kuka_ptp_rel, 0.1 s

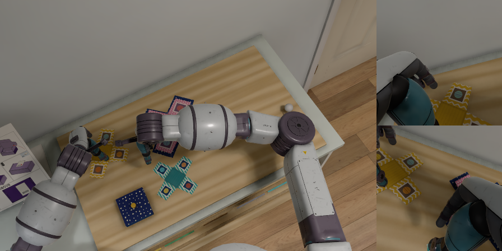R joints 121 14 -74 96 72 -97 83, 703 169 96, -36 14 -92, 93 -3 -37, 11, tips 22 36 154, 23 81 155, 9 54 93. L joints 116 66 -72 109 60 -72 71, 803 341 86, 9 -22 -97, -93 -36 0, 65, tips 21 1 154, 21 -116 155, 8 -54 93. Torso joints 287. Base. Camera 152 64 1342, 44 -5 -90, -28 -96 -9

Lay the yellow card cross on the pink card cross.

R: PTP_REL {A1 -0.04, A2 0.07, A3 0.00, A4 0.09, A5 -0.01, A6 0.02, A7 0.03}
R: GRIP(11.8)
L: PTP_REL {A1 -0.75, A2 0.10, A3 -0.72, A4 0.03, A5 -0.92, A6 1.13, A7 0.55}
L: GRIP(65.2)
